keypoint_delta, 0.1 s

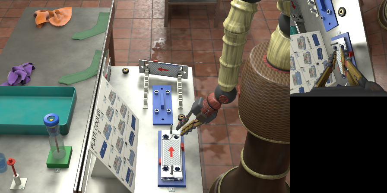R 142 1199 1198, -53 83 17, 79 56 -26, 15. Base. Camera 2160, -1 65 76, 100 1 0

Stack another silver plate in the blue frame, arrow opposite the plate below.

R474488530545514546535509523 B500500500
